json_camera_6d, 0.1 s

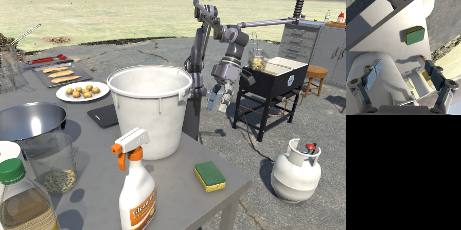R 136 -18 775, -32 95 4, 19 11 -98, 98. Camera 536, 2 -88 -48
{"arm": {"position": [0.136, -0.018, 0.775], "rotation": [0.928, 0.304, 0.215, 0.190, 0.109, -0.976], "gripper": 0.098}}

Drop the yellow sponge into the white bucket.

{"arm": {"position": [0.149, 0.030, 0.752], "rotation": [0.873, 0.340, 0.350, 0.290, 0.217, -0.932], "gripper": 0.105}}
